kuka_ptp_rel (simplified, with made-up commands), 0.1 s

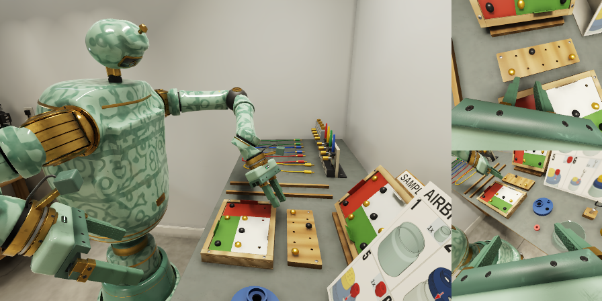R joints -64 49 78 137 135 -74 159, 293 -384 198, 53 52 -67, 70 -72 -1, 110. L joints 98 23 -110 104 -145 64 52, 534 22 73, 48 -25 -84, -47 -88 0, 30. Torso joints 323. Base. Camera 542 -675 474, -21 92 -32, 98 20 -7

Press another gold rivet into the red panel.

L: PTP_REL {A1 -1.22, A2 -0.27, A3 0.22, A4 -3.07, A5 0.77, A6 -1.35, A7 -1.12}
